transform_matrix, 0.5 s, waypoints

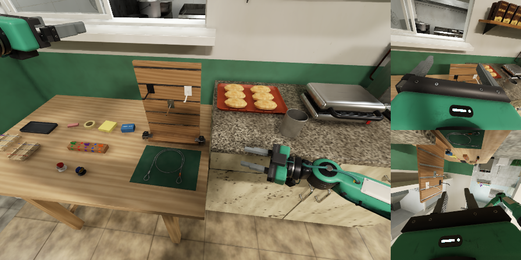R 464 -185 235, 46 87 -19, -87 40 -30, 42. L 583 295 592, 94 -33 -7, -33 -94 -3, 110. Camera 136 -3 676, 72 -3 -69, -4 -100 0
right matrix: 0.186 -0.866 0.465 0.464 -0.300 0.400 0.866 -0.185 -0.936 -0.300 -0.185 0.235; gripper: 0.042
left matrix: 0.058 -0.332 0.942 0.583 -0.053 -0.943 -0.329 0.295 0.997 -0.031 -0.072 0.592; gripper: 0.110

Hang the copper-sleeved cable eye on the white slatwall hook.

right matrix: 0.053 -0.812 0.582 0.468 -0.274 0.548 0.790 -0.158 -0.960 -0.201 -0.193 0.209
left matrix: 0.056 -0.332 0.942 0.583 -0.053 -0.943 -0.329 0.295 0.997 -0.031 -0.071 0.592
